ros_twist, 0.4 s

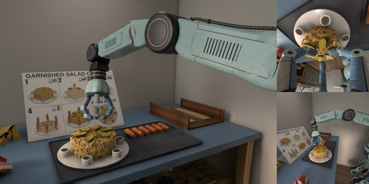R 584 196 111, -30 16 -94, -77 -62 14, 35, tips 0 -25 133, 22 13 132, -22 13 132. Base. Camera -111 423 352, 85 -49 -19, -50 -87 1

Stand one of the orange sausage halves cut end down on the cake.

twist: {linear: {x: -0.016, y: -0.027, z: 0.041}, angular: {x: 0.42, y: -0.16, z: 1.31}}
gripper: {position: 0.035}
thumb: {thumb_x: 0.000, thumb_y: 0.000, thumb_z: 0.000}
index: {index_x: 0.000, index_y: 0.000, index_z: 0.000}
middle: {middle_x: 0.000, middle_y: 0.000, middle_z: 0.000}
cmd_vel: {linear: {x: 0.000, y: 0.000}, angular: {z: 0.000}}
